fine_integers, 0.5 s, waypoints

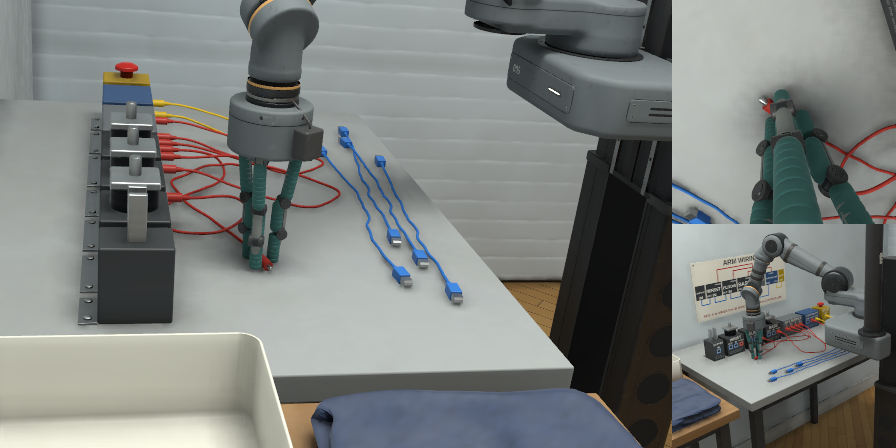R 561 182 16, 1 0 -100, 99 15 1, 21. Base. Camera 751 1243 495, -24 -90 -37, -97 22 10
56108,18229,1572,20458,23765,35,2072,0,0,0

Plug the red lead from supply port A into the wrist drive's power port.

56115,18238,1600,20454,23765,43,1417,1,4,1
